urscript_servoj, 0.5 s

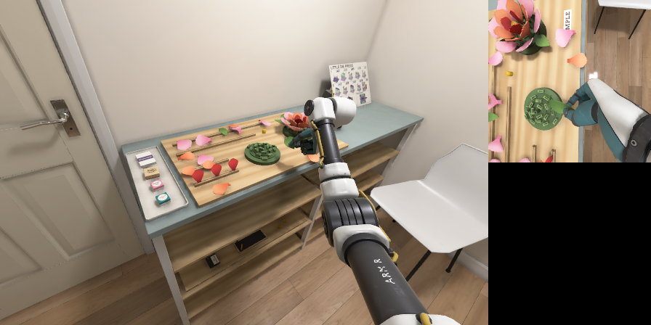R joints 64 34 63 30 -96 102, 658 -492 123, 61 55 -57, -2 -71 -71, 0, tips 16 43 123, 17 56 124, 6 45 63, -11 43 56, -22 42 51. Torso joints 253. Base. Head -24 30. Camera 131 -38 515, 73 -35 -59, -40 -91 5
servoj([1.1221, 0.5922, 1.0941, 0.5265, -1.6714, 1.7732])
rq_move(255)
set_thumb([0.016, 0.043, 0.123])
set_index([0.017, 0.056, 0.124])
set_middle([0.006, 0.045, 0.063])
set_ring([-0.011, 0.043, 0.056])
set_little([-0.022, 0.042, 0.051])
set_torso([0.253])
set_base([0.000, 0.000, 0.0000])
set_head([-0.4199, 0.5243])

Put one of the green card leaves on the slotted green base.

servoj([1.1176, 0.5896, 1.1272, 0.6552, -1.7417, 1.9612])
set_thumb([0.017, 0.048, 0.121])
set_index([0.017, 0.050, 0.122])
set_ring([-0.011, 0.043, 0.055])
set_little([-0.022, 0.041, 0.051])
set_base([0.000, 0.000, -0.0002])
